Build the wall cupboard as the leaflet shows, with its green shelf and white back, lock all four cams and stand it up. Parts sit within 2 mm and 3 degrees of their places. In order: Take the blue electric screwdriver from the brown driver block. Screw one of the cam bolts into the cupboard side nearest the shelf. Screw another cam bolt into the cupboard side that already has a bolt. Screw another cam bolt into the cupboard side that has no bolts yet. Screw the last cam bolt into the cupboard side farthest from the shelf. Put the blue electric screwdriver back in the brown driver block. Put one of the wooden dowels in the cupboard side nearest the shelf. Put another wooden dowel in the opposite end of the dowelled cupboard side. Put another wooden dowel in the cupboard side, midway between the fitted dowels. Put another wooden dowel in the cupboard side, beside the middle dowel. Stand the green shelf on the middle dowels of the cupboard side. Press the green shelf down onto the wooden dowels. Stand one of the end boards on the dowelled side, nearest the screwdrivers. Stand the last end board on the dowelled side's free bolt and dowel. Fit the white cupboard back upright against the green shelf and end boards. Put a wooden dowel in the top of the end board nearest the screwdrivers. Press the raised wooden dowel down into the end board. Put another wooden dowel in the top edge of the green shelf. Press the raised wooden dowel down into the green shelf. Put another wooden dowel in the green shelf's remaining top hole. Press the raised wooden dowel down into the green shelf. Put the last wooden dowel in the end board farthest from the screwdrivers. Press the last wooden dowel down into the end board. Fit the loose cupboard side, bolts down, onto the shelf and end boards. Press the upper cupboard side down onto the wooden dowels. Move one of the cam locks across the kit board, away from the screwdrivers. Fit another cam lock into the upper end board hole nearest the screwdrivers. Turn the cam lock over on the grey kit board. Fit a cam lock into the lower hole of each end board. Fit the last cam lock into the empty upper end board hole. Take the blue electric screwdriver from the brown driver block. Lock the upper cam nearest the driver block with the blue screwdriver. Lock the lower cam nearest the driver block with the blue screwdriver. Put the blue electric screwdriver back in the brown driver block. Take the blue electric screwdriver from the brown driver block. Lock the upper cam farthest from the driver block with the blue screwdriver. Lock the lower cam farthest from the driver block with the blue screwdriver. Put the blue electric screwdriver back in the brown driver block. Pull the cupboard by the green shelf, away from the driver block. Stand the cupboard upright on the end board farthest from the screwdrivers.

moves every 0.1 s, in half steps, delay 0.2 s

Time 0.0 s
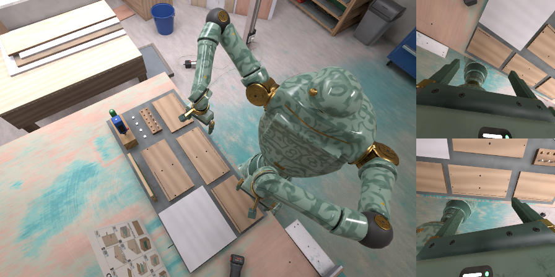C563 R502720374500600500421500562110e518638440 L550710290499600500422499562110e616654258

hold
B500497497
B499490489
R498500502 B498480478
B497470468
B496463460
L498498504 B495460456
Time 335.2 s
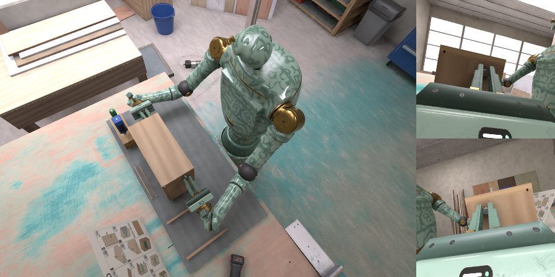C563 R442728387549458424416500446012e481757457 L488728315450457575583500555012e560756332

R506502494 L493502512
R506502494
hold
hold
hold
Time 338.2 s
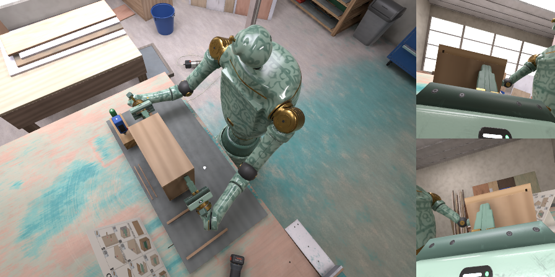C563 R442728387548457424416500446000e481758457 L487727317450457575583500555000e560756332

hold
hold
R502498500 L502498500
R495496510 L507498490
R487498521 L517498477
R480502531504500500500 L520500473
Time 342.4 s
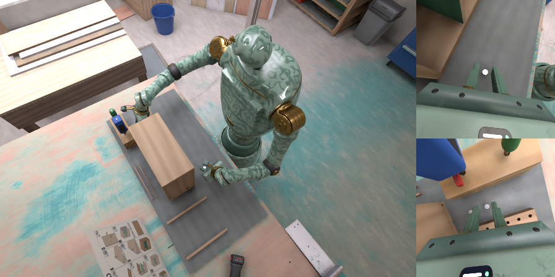C563 R416776404469594485457500590027e465743474 L507782347457573553577499564027e593770343

L502520500500502500500
L502512500
L500508500
hold
hold
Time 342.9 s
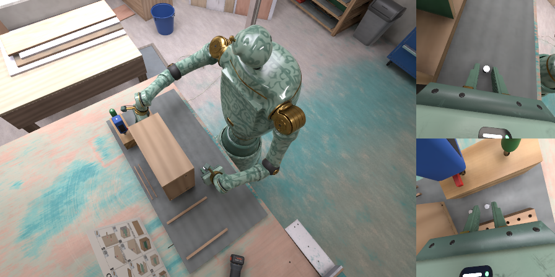C563 R416776404469594485457500590027e465743474 L508788347460571559583500556027e593770344

hold
L500502502498500500473
hold
hold
L500502500
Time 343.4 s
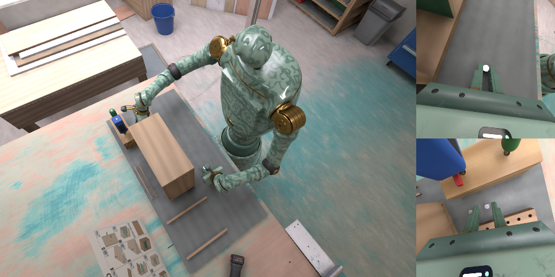C563 R416776404469594485457500590027e465743474 L508788347460571558583501556012e593770344

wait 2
L502492500
L502484500498500498500
L500486500483500489500e489494479
L500492502464500476500e478488467
L498496502456500471500e467480454
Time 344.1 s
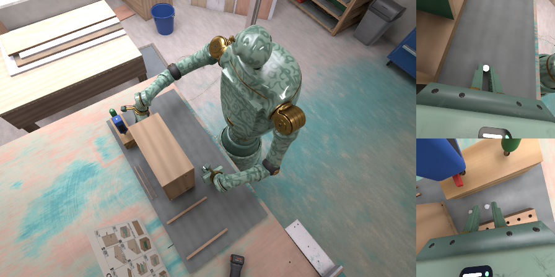C563 R416776404469594485457500590027e465743474 L508787347460571558583501556012e593770343

L500498500456500469500
L502500500456500469500
L500498500454500471500
L500498500456500471500e436442430
L500498500456500471500e423424425
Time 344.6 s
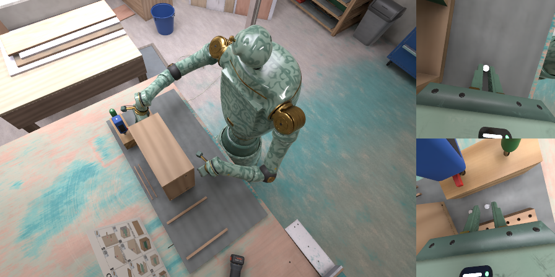C563 R416776404469594485457500590027e465743474 L508786347481594527583500556012e584764331

L502500500456500471500e412412433
L502500500458500471500e401404452
L502498500458500469500e394398472
L502498500456500469500e388396497
L502498500456500469500e387400521
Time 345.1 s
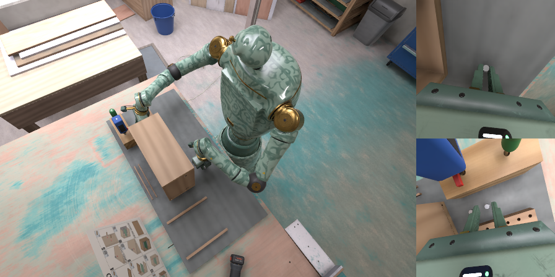C563 R416776404469594485457500590027e465743474 L508786347507599487583502555012e563745315

L502498500456500471500e393408545
L502498500456500471500e400418566
L502498500458500472500e413434579
L502502500473498484500
L500506500
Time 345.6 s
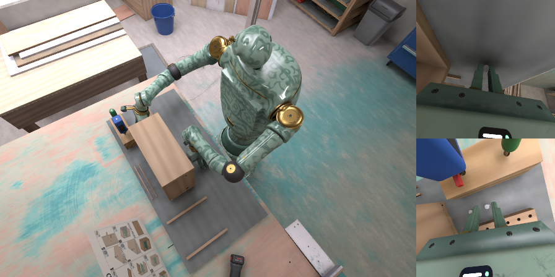C563 R416776404469594485457500590027e465743474 L508786347532580449584501555012e535720323

L502510500500500498500
L502508502
L500506502
L500504502
L502504500
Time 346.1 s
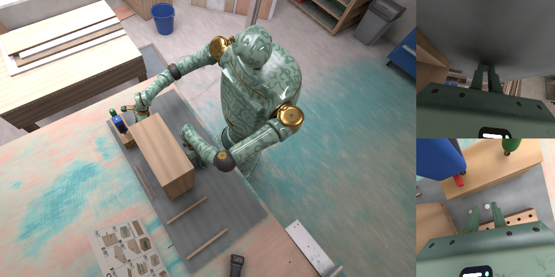C563 R416776404469594485457500590027e465743474 L508788347539571441583501556012e529717330

hold
hold
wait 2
L502502500502500502514
L500500500502500502509
hold
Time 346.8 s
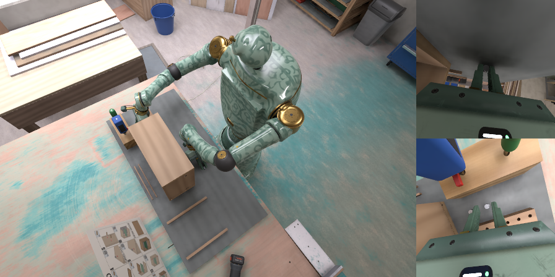C563 R416776404469594485457500590027e465743474 L508788347539570440583501555012e528717331

hold
hold
hold
L502496502
L502494502502500502500
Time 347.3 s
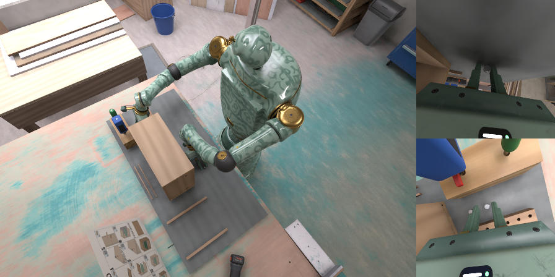C563 R416776404469594485457500590027e465743474 L508788347538571441583501555021e529717330

L502496500519500511500
L502500498535500522500
L504500498544500529500
L502500500544500531500
L500500500544500529500e596552438
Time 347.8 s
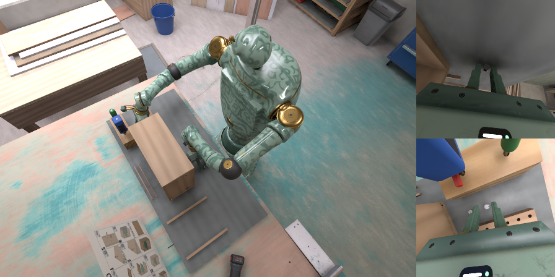C563 R416776404469594485457500590027e465743474 L508787347530583454583501555021e534719323

L500500500544500529500
L502500500546500529500
L502500500546500529500
L502500500544500529500
L500500500544500531500
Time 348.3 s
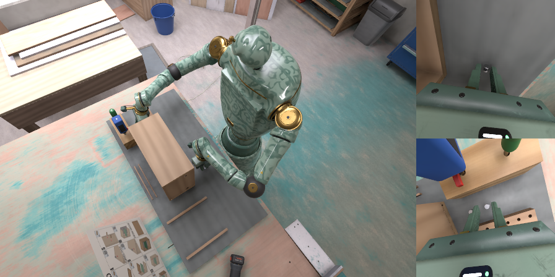C563 R416776404469594485457500590027e465743474 L508787347505600492583501556021e559730307

L500500502546500531500
L502500502546500529500
L502500502546500531500
L500500502546500531500
L500502502546500529500
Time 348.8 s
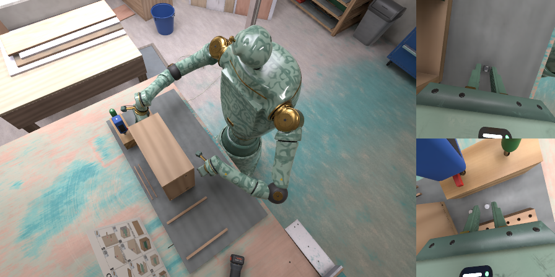C563 R416776404469594485457500590027e465743474 L508787346478593531583501556021e585738302

L500502502544500527500
L502502500529498520500
hold
hold
L500500500
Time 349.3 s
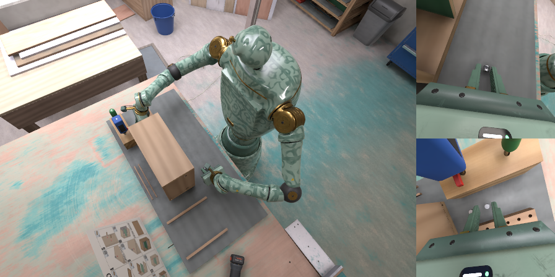C563 R416776404469594485457500590027e465743474 L508787346460571558583501556021e601741304

hold
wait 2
L500502502
hold
L500504500
L500504500
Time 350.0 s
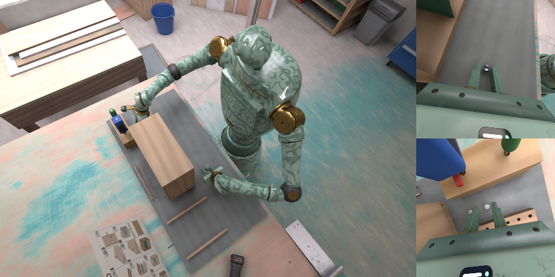C563 R416776404469594485457500590027e465743474 L508788346460571558583501556021e602741304

hold
hold
L500504500500500500479
hold
hold
L500504500
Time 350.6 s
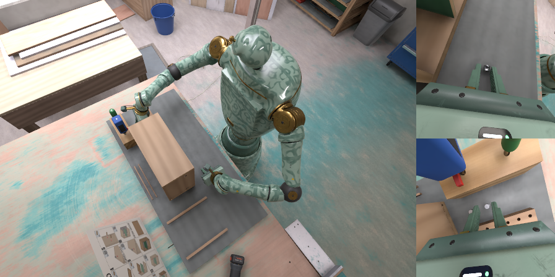C563 R416776404469594485457500590027e465743474 L508788346459570558583501556019e602741304

hold
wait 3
L500494500
L500484500496500496500
L500484502481502487500
L502492502464502476500
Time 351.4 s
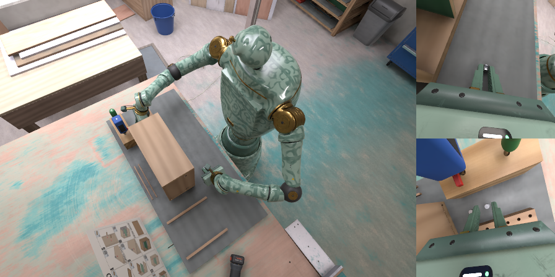C563 R416776404469594485457500590027e465743474 L508787346460571558583501556012e602741304

L500498502456500471500
L500498500454500471500
L500498500454500469500
L502498500454500469500
L500500500454500469500
